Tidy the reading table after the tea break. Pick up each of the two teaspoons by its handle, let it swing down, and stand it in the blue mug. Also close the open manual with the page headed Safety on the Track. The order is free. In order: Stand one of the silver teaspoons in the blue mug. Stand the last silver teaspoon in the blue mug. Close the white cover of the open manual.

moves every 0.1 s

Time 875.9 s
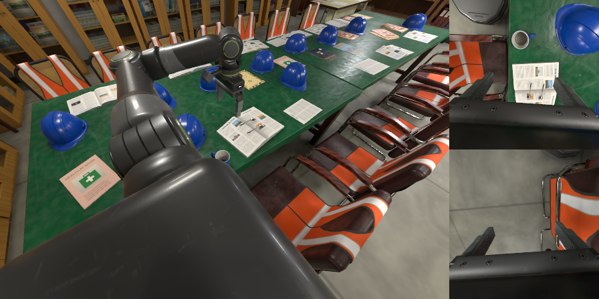C555 R647645212500600500443500583110e595616168 L503601371500600500444500583110e432560359

R499500499 L499499498
R499502499 L499501499
R500507499e501507502 L498507499e502512501
R500514499e502515502 L498514498e502519501
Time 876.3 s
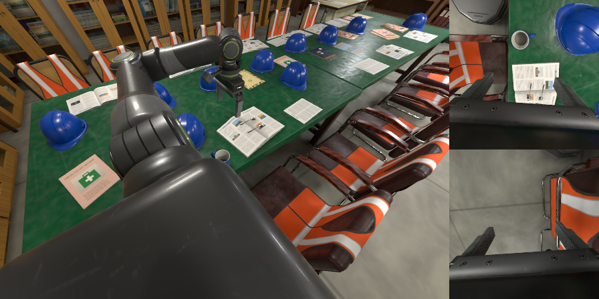C555 R648645212500600500444500583110e595615168 L503602371500600500444500583110e432559359

R500521499e501521502 L499520498e502526501
R500525499e499523502 L499525499e503531500
R499525499e499522502 L499525499e502530500
R499521499e500520501 L498521499e502526500
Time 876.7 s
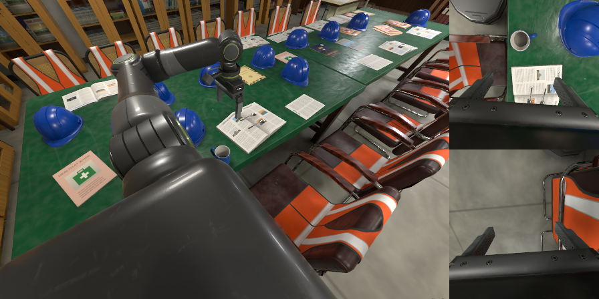C555 R647647212500600499444500583110e594616168 L503603371500600500444500583110e432560359

R499518499e501519501 L498518499e502523501
R499519498e501520502 L499518498e503525501
R500520499e501520502 L499519498e503526501
R500519499e501520502 L499518499e503524501
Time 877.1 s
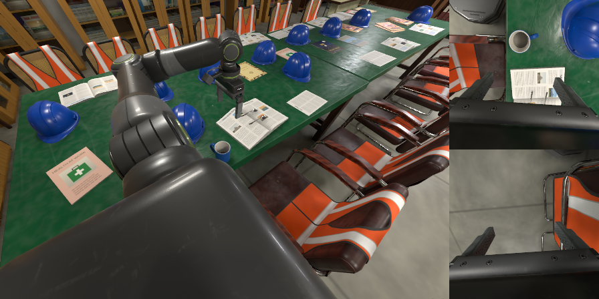C555 R648647212500600500444500583110e594616169 L503603371500600500444500583110e432560359

R500519499e501520502 L499518499e502524501
R499516499e502519501 L499516499e502522501
R499510499e503515501 L499510499e502516501
hold
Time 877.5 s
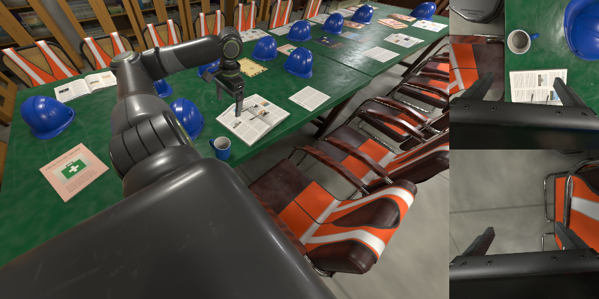C555 R647645212500600500443500582110e595616168 L503601371500600500444500583110e432560359

hold
L498499498
hold
hold
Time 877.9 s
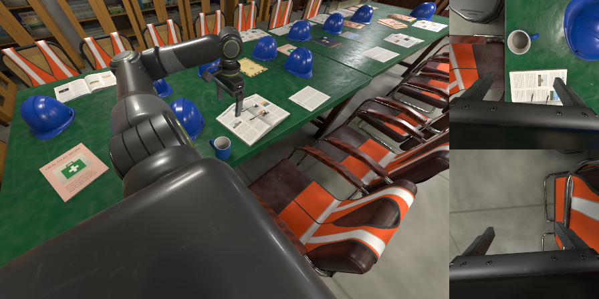C555 R647645212500600500443500583110e595616168 L503601371500600500444500583110e432560360

L508508510501500499460
L517517522502500498460
L524524528502499497460
L527526531502499497500
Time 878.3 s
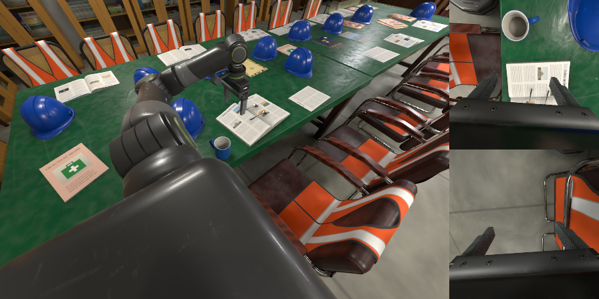C555 R648645212500600499444500583110e595616168 L511609381503600501443501582088e441576360

L528526533503499497460
L528526533503499497460
L528526533503499497464
L528527533504499497500
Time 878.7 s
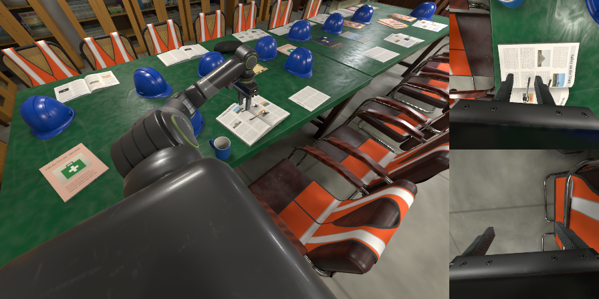C555 R647645212500600500443500583110e595616168 L524621396507600504442501581031e459592359

L526531531504499497500
L523535528503500497500
L519539523503500497500
L514540517503499498500
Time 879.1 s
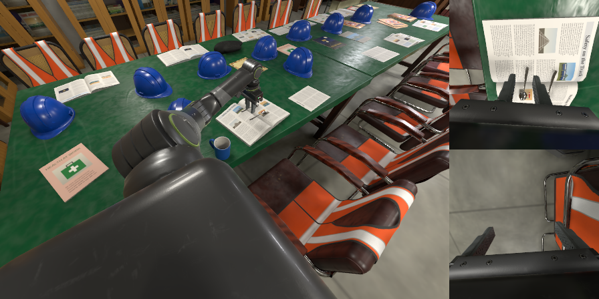C555 R647645212500600500443500583110e595616168 L533638407511599507442501581031e473599356

L510535512503499498500
L507527508
L503514504
hold
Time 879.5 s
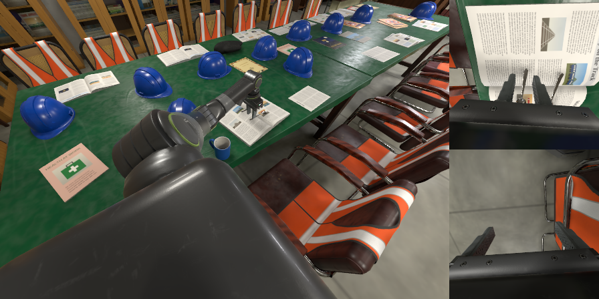C555 R647645212500600500443500583110e594616168 L536647410512599509441500581031e478602353

L499499500
hold
L499500500
R500500499 L499508501500501500500
L500516501500503500500
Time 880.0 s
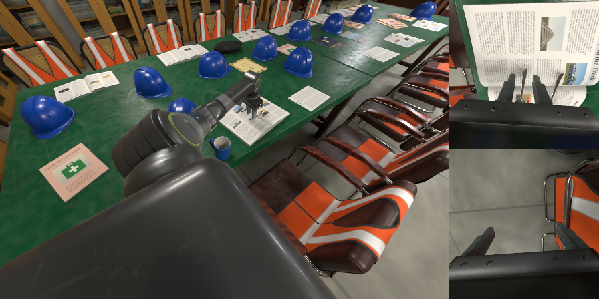C555 R647645212500600500444500583110e595616168 L536649411513599509442500581031e478602353

L499518501
L499515500501501499500
L499512499
L499509499
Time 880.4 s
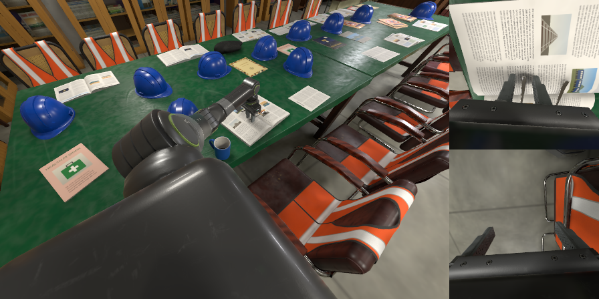C555 R647645212500600500443500582110e595616168 L536656411513599509444500583031e479604352

L500504500
hold
hold
L499499499500500500470
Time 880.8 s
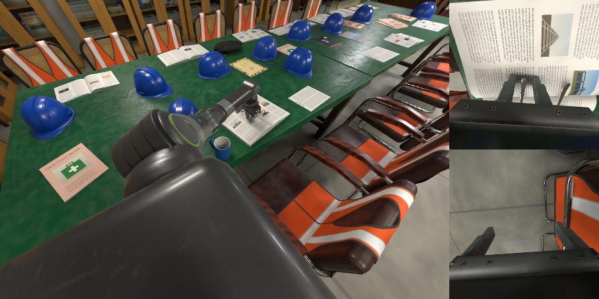C555 R647645212500600500444500583110e595616168 L536658412513599509444500583030e480605351

hold
hold
hold
hold
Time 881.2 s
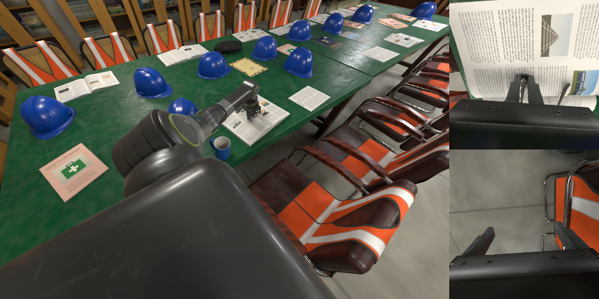C555 R647645212500600500444500583110e595616168 L536658412513599509444500583009e480605351

hold
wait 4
L499498498
hold
hold
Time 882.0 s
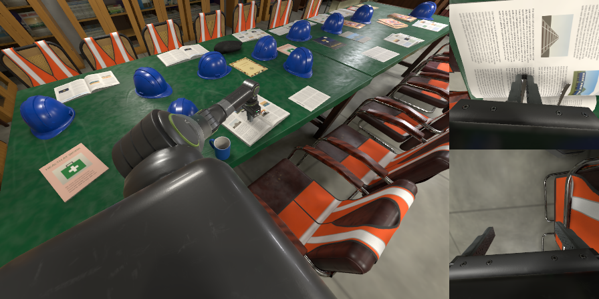C555 R647645212500600500443500583110e595616168 L536658411513599509444500583008e479605351

hold
L500488499500500500509
L501477500
L501467500
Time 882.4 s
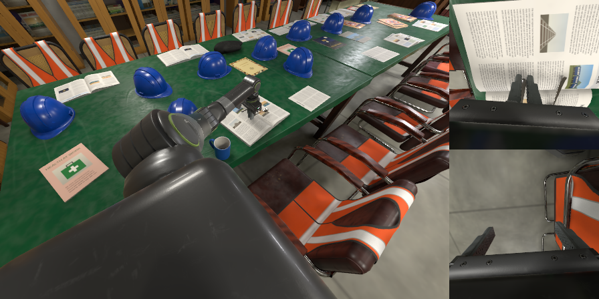C555 R647645212500600500443500583110e595616168 L536651412513599509444500583009e479603352

L500461498499499501500
L498456494498497502509
L496452491498496502500
L493451489498495502500
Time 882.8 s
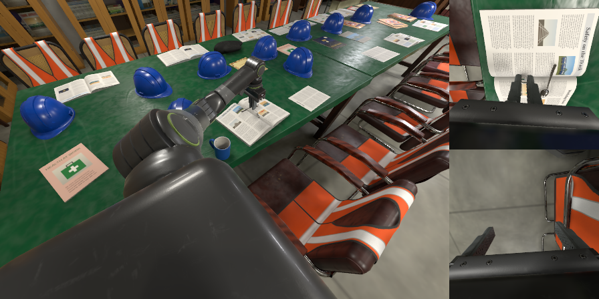C555 R647645212500600500443500583110e594616168 L535631409510599508440500580009e477597357

L491453486498494502509
L486457480497492501500
L480463473496491500500
L475473467495490499500
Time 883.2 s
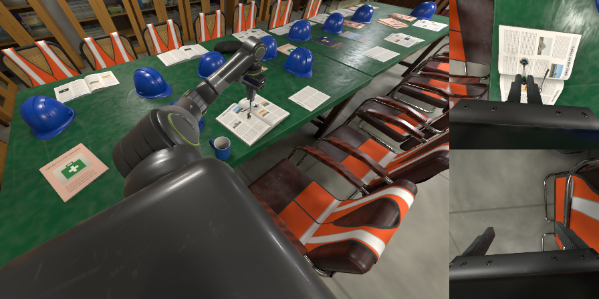C555 R647645212500600500443500583110e594616168 L530616402509599506432502573009e469591360

L472481463494490499500
L470486460493490500500
L469488459493489503500
L469489459492489505500
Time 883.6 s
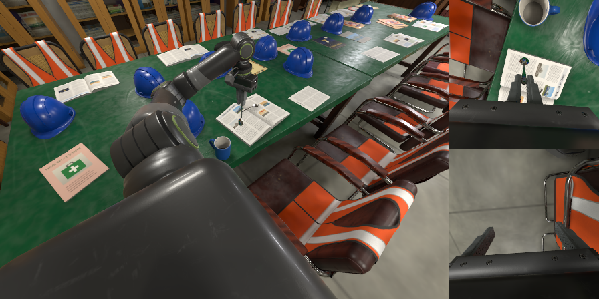C555 R648645212500600500444500583110e595616168 L516608383506600498420506559009e451583361

L470490459492489507500
L469493459492490509500
L469496459492490509500
L471499462493490507500
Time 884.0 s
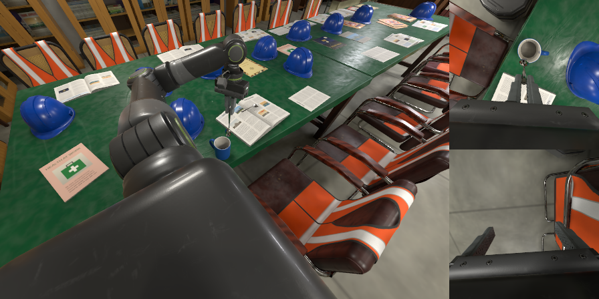C555 R648645212500600500444500583110e595616168 L503606366495599488411501546009e438572360

L474500466494491505500
L479500472495493503500
L485500480496495501500
L492500490
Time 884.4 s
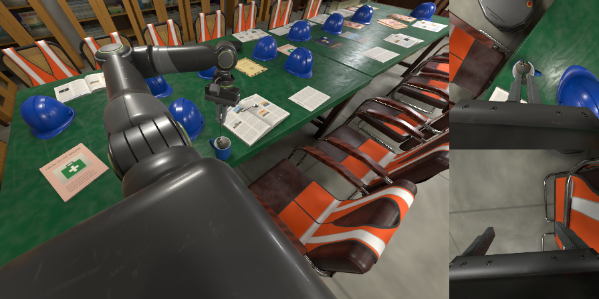C555 R648645212500600500444500583110e595616168 L496606356492598481407500538009e427554357

L497499496
hold
hold
hold
hold
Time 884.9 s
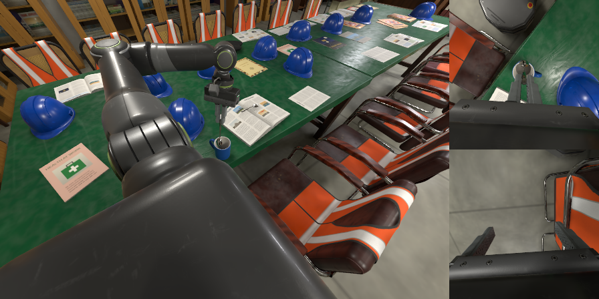C555 R648645212500600500443500583110e595616168 L495606355493598481407500537009e426552357

hold
L498499498
hold
L498499499
L498499499
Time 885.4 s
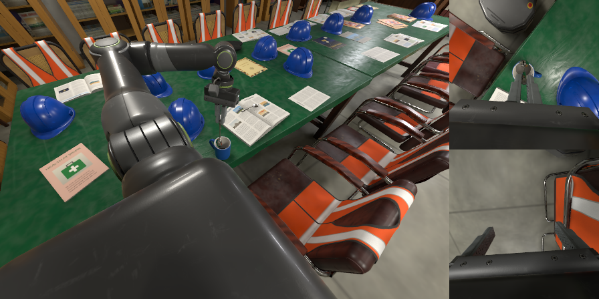C555 R648645212500600500443500583110e595616168 L495606355493598481407500537009e426551357

hold
L500500502502500500500
L503503510505500499500
L505509515507500497500
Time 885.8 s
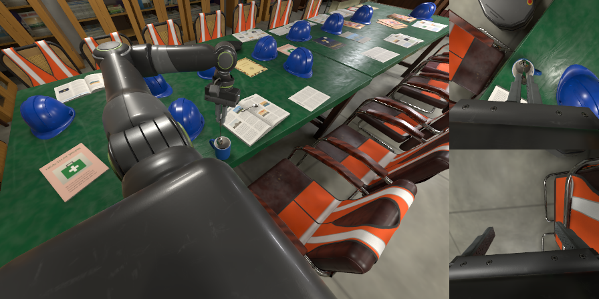C555 R648645212500600500444500583110e595616168 L495607357493598483407500538009e427554357

L505516516508499496500
L503524512508499497500
L501532504506500498500
L499535499505500499500
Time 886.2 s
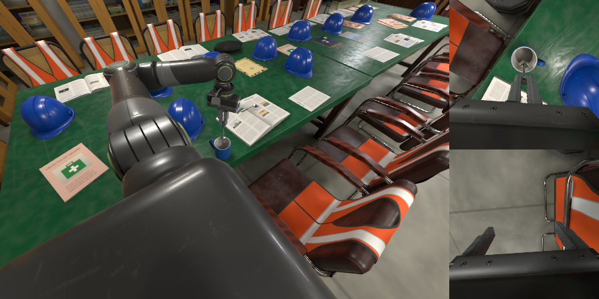C555 R648645212500600500443500583110e595616168 L498616363497600493407500537009e427567355

L499534499504500499500
L499529498503500499500
L499522497
L498514495
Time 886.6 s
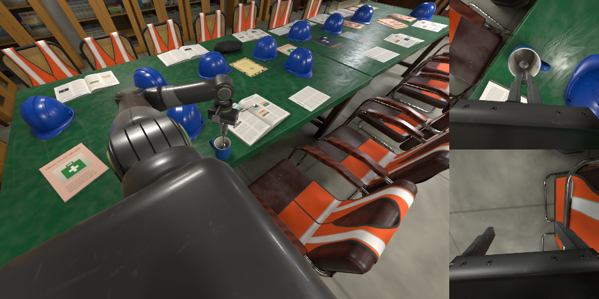C555 R648645212500600500443500583110e595616168 L498631362499600498407500537009e427583350

L496509492
L494506487
L493502484
L494500484
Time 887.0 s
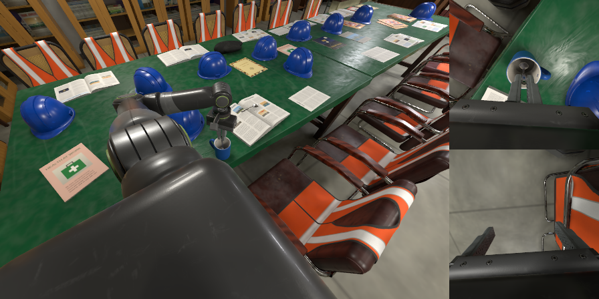C555 R648645212500600500444500583110e595616168 L496634359499600498407499537009e424584347

L494501485
L495501489500500500519
L497500495
hold
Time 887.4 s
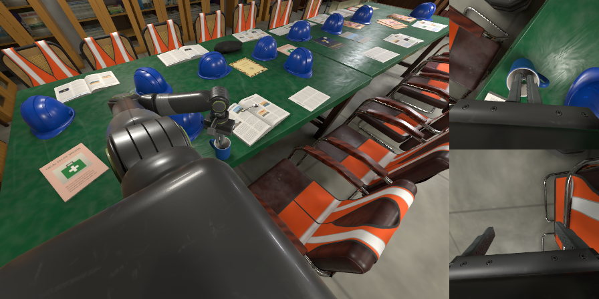C555 R648645212500600500444500583110e595616169 L494635354499600499407499537009e422583346

hold
hold
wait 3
L499499499
hold
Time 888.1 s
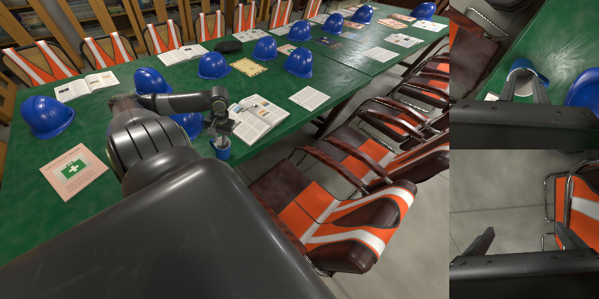C555 R648645212500600500443500583110e595616168 L494635354499600498407499537028e422583346

L500499499
hold
hold
hold
L500489503
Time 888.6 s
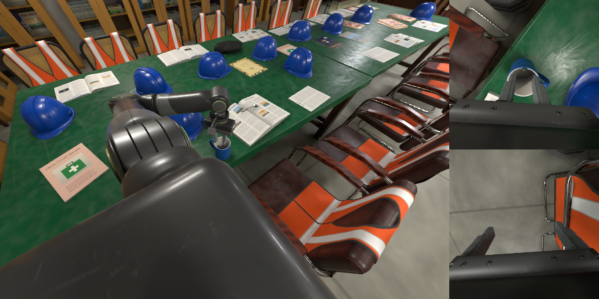C555 R648645212500600500444500583110e595616168 L494635353499600498407499537028e422584346

L503479508500501499500
L508480520500504499500
L513487533501507499500
L517496542502509499500
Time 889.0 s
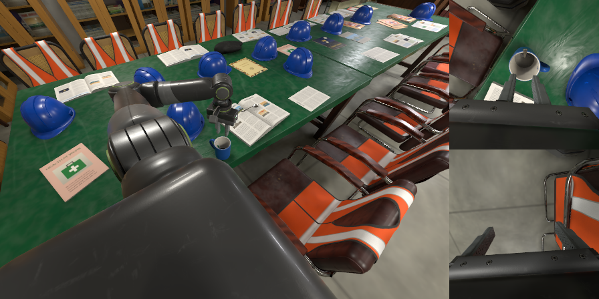C555 R648645212500600500444500583110e595616169 L498627363500600499409500542028e426578352

L519504546502511499500
L519507547502512499500
L519507547502512499500
L519507547502512499500
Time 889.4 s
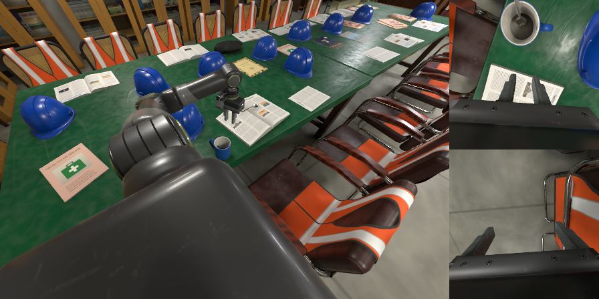C555 R648645212500600500443500582110e595616168 L505629381501600500417501555028e440590354

L520507547503512499500
L519509547503512499500
L519512547504511498500
L518516546504511497500
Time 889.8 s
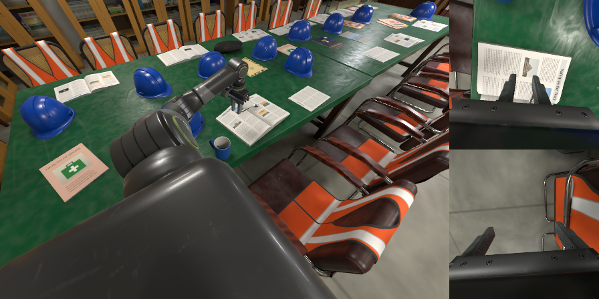C555 R647645212500600500443500583110e595616168 L515634405504600502429501571028e458595357

L518519544505511496500
L517521540505510496500
L515521536505508496500
L511516528504506497500
